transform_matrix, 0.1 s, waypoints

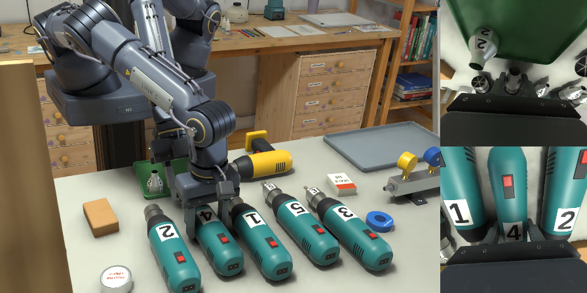R 666 -113 26, -1 0 -100, -12 -99 0, 54. L 551 -100 32, 55 -6 -83, 12 99 0, 35. Camera 1245 -460 574, -74 47 -48, 52 85 4
right matrix: 0.993 -0.119 -0.008 0.666 -0.119 -0.993 -0.004 -0.113 -0.007 0.005 -1.000 0.026; gripper: 0.054
left matrix: -0.829 0.119 0.547 0.551 0.101 0.993 -0.062 -0.100 -0.551 0.004 -0.835 0.032; gripper: 0.035

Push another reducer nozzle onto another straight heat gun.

right matrix: 0.992 -0.125 0.005 0.666 -0.125 -0.992 0.006 -0.112 0.004 -0.006 -1.000 0.024; gripper: 0.040
left matrix: -0.824 0.128 0.552 0.557 0.107 0.992 -0.070 -0.101 -0.557 0.002 -0.831 0.032; gripper: 0.019
